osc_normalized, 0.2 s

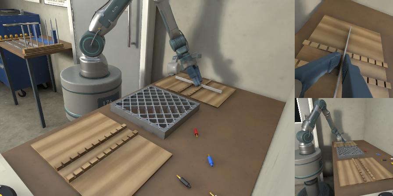R 487 362 847, 64 4 -76, 8 -100 1, 11. Base. Camera 954 -575 1273, -59 66 -47, 72 69 6

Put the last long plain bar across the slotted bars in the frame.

[0.000, 0.000, 0.000, 0.000, 0.000, 0.000, 1.00, 0.000, 0.000, 0.000]
